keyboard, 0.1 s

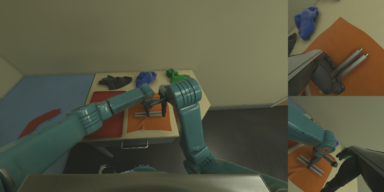R 85 404 279, 0 100 0, 0 0 100, 96, tips 15 -12 123, 21 106 124, 4 106 125. L 24 616 339, 5 88 -47, 8 -47 -88, 17, tips 17 -25 107, 17 -70 108, 6 -44 74. Base. Head 0 52. Camera 1428, 0 78 62, 100 0 0

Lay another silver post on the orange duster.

L> thumb 0 3 0 index 0 -2 0
